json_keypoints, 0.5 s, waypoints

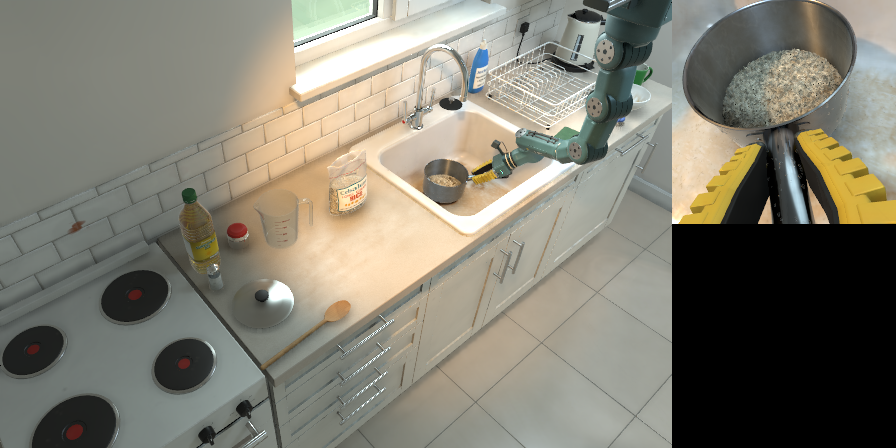R 13 -345 794, 50 -59 -63, -76 -65 1, 18. Base. Camera 1436 574 2119, -45 -55 -70, -77 63 0
{"arm": {"points": [-46.6, -273.5, 869.8, 27.5, -332.3, 793.6, -1.5, -356.9, 793.9]}, "base": [0.0, 0.0, 0.000]}

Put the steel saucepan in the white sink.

{"arm": {"points": [-48.1, -272.8, 857.9, 22.0, -337.0, 783.8, 4.1, -352.2, 783.8]}}
